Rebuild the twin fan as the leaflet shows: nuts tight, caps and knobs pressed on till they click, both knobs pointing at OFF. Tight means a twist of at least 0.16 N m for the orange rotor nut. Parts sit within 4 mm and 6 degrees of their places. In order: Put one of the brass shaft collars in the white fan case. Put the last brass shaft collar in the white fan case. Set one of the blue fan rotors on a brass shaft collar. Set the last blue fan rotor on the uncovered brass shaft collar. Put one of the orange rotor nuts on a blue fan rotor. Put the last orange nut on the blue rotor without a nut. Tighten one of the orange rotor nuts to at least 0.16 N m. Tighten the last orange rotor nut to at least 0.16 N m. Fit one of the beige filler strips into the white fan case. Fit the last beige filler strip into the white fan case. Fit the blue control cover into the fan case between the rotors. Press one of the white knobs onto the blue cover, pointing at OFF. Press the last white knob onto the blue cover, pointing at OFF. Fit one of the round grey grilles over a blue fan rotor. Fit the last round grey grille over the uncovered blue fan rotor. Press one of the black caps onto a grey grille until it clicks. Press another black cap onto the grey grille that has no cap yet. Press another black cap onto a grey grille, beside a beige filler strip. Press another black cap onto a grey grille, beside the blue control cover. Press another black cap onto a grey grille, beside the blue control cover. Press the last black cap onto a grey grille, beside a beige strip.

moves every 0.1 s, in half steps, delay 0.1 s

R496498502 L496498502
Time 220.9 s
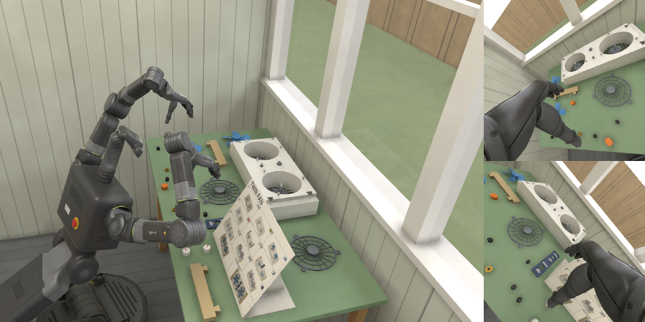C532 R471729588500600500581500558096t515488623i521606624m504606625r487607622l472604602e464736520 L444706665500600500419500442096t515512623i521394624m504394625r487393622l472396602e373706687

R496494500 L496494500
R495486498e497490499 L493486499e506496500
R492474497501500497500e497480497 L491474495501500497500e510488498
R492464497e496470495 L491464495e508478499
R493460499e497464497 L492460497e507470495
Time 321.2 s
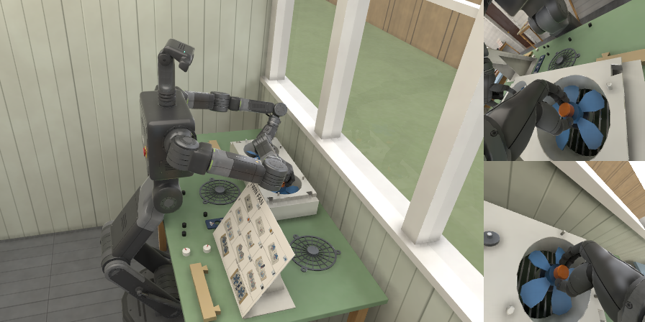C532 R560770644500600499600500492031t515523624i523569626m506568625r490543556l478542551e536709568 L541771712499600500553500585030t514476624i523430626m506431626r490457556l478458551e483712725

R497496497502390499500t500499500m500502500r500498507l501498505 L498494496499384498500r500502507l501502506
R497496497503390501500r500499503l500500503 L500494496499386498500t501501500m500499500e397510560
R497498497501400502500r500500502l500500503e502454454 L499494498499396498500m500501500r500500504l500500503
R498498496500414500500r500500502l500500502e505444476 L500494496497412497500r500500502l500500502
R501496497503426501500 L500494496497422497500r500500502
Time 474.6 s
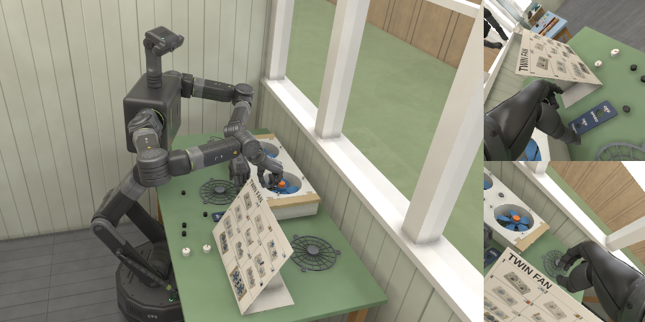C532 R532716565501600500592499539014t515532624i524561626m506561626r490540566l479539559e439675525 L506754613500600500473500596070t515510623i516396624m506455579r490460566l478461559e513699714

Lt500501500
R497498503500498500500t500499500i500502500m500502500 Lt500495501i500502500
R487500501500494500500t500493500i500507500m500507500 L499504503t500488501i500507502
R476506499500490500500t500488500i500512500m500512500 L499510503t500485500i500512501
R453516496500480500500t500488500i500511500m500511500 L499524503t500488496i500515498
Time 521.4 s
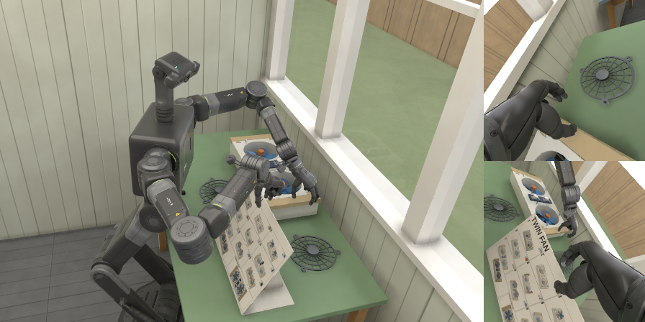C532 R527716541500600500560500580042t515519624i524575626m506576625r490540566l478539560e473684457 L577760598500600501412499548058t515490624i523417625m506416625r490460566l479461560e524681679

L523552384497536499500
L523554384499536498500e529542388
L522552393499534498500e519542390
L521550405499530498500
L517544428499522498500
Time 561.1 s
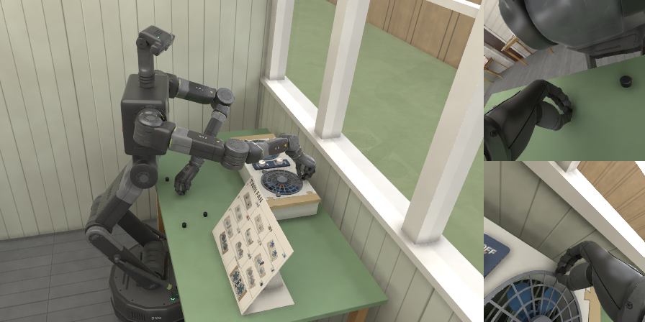C532 R584765651500600500596500526010t515535625i524560625m505559625r490543556l478542551e502704593 L449790648500600500571501571009t515464624i524440625m506440625r490459558l479460553e488713732

Rt499498500i500503500m500503500
Rt499489499i500509500m500509500r500500503l500499501
Rt499488499i499509500m501507500r500499504l501498505 Lr500499499
Rt500489499i499505500r500498507l500499504
R496496502t500496500i499500500m501501501l500499503
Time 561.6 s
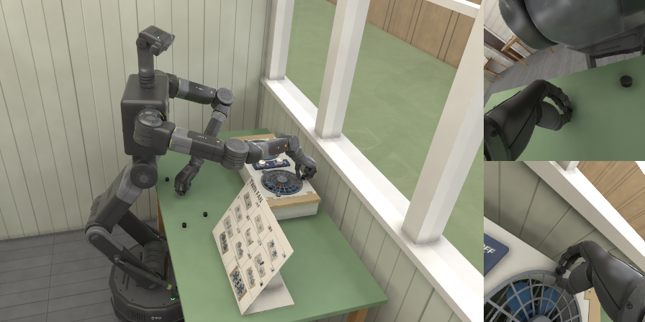C532 R584765651500600500596500526027t515526624i524569625m505568625r490542559l478540553e502704593 L449790648499600500571501571009t515464624i524440625m506440625r490458556l478458551e489713732

R496486502t500501500r500500503l500500502 L498492501
R496472500i500499500r500500502e501482493 L501484502499498498500
R492454497500498500500t500503500r500500502l500500502e502474484 L512470508499492498500
R485442491500494500500e500468470 L524458516500486500500
R470438480500488500500l500500502 L545446529500476500500
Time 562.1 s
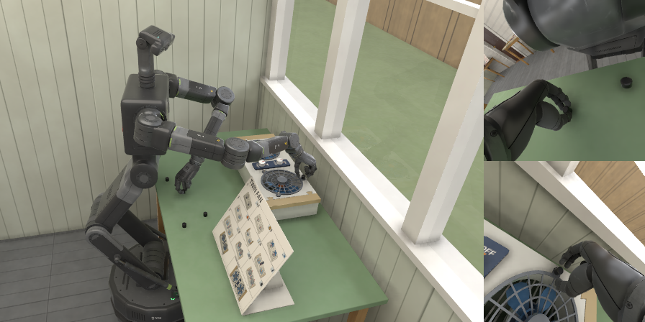C532 R584762651500600500596500526030t515524624i523569625m506569626r490541564l478540557e502701591 L449789648500600499570500571009t515464624i524440625m506440625r490458556l478458551e489711733

R453444465500484500500l501500501 L565440542500466500500
R432462451500476500500l501500501 L585442553502456499500
R415482436501468502500 L596446559500448500500t500485495i498509497m500508497
R404496427501464502500r500499501e451496382 L600448562500446500500t501482493i498510496m500509496e455452590
R398504423501462502500 L603448565500446500500t501480492i498511496m500510495e453452580
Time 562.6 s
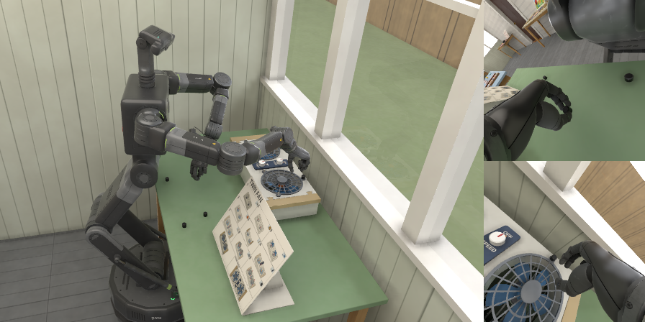C532 R573750643501600500592499539029t515525624i523569625m506569626r490541565l479540559e497696571 L465775657500600500548500588009t515464624i524440625m506440625r490458556l478458551e484700752

R397506424499462503500 L602448563502446499500t501484494i498509497m500509496l500500499e456454566
R398510423499462503500 L605450564502444499500t501486495i498508497m500508497e457460557
R409510432501466502500 L603450565500446500500
R421512440501472502500 L606450566500446500500t501487495i499508497m500507497r500499500
R441512457501478502500 L606454566500446500500t501485495
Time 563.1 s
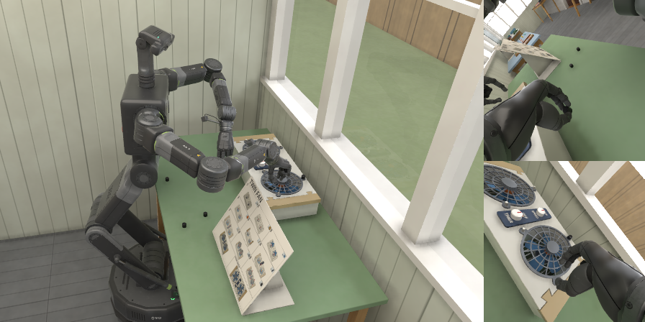C532 R547752622501600500573500568029t515525624i523569625m506569626r490540566l479540559e481696545 L493762675500600500498500600009t515464624i523441625m506440625r490457556l478458551e472690769

R460512471501484502500 L606460566500444500500e478472520
R479508487 L608468567500444500500t501486496i498507498
L608476567502444499500t501485495
L609482569502442499500
R498498501498500501500 L609488569502442499500t502483494i499509497m500508497
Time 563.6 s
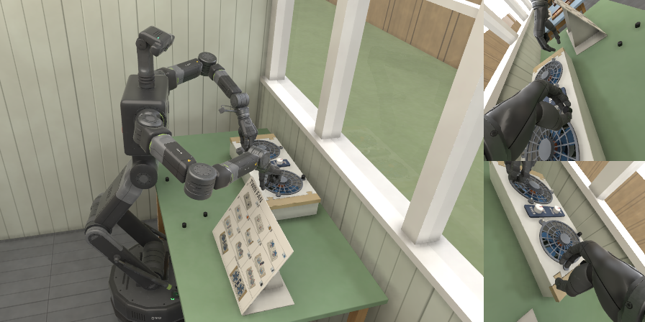C532 R539754616500600501565499576029t515525624i523569625m506569626r490540566l479540559e473697538 L520753691500600500452500588009t515465624i523441625m506440625r490457556l478458550e467684775

L612490570501440497500t502481493i499510496m500509496e515488485
L611490568501442497500t502480492i498511496m500510496e520490481
L608492567501442497500e526490474
L603500565502446499500e529502471
L590504555502454499500e530504468
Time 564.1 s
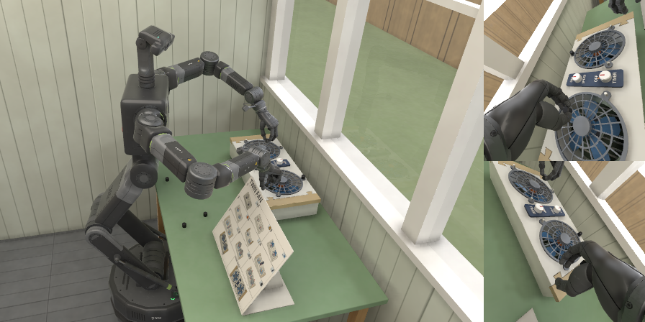C532 R539755616500600500565500576029t515525624i523569625m506569626r490540566l479540559e473696538 L548751709500600500415500553009t515464624i524441625m506440625r490457556l478458550e470682771

L571518544502462499500e528510469
L546524526501474497500e522514475
L527526517501484497500e515514483
L509520507e509510490
Lt502487496i499507498m499507497
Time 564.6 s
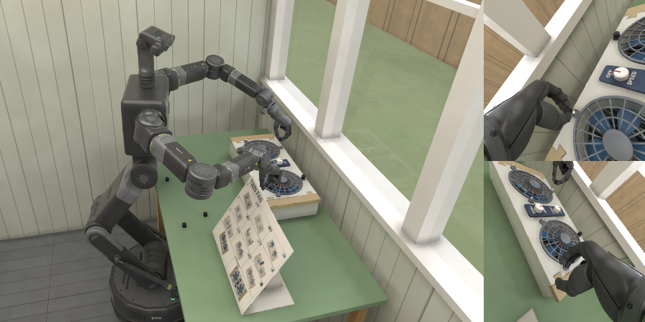C532 R539755616500600500565500576029t515525624i523569625m506569626r490540566l479540559e473697538 L565755719500600500403500526009t515464624i524441625m506440625r490457556l478458550e476685765

hold
Li498508497
Li498508497
hold
hold
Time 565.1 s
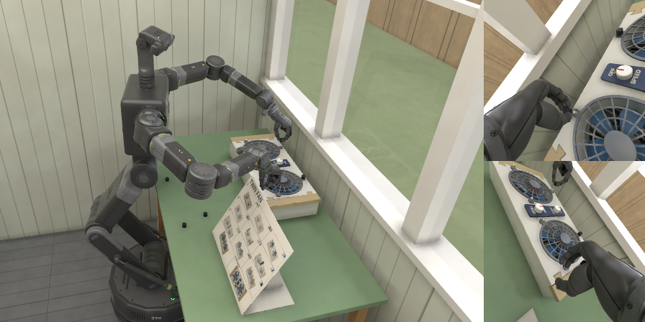C532 R539754616500600500565500576029t515525624i523569625m506569626r490540566l479540559e473696538 L565756719500600500403500525009t515465624i523441625m505440625r490457556l478458550e477685764

L498498501
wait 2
L499504498
L500510496
L498516496
L497516499
L498516501
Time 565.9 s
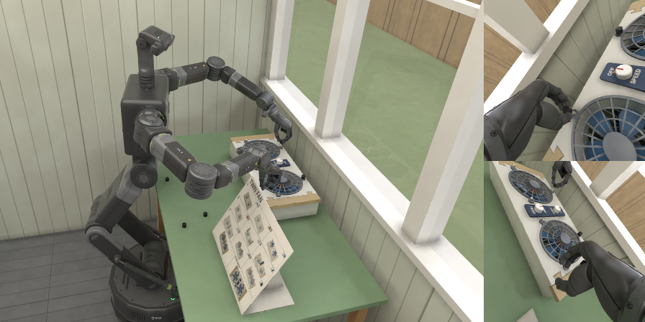C532 R539754616500600500565500576029t515525624i523569625m506569626r490540566l479540559e473696538 L565758718500600500403500525009t515465624i523441625m505440625r490457556l478458550e477686764

L498514501
L498514501
L498512501
L498508501
hold
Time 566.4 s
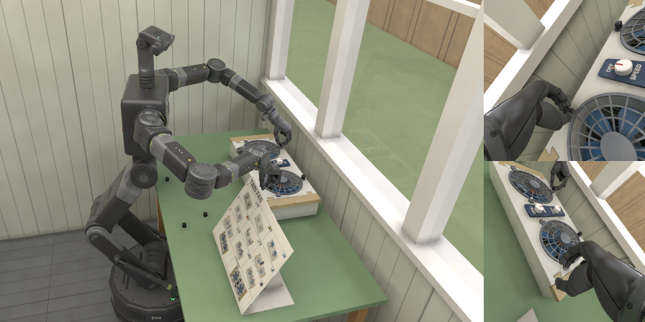C532 R539754616500600500565500576029t515525624i523569625m506569626r490540566l479540559e473696538 L565762718500600500403500525009t515465624i523441625m505440625r490457556l478458550e478688763

hold
hold
L498502501t500486495
L498508501
L498514501
L498514501
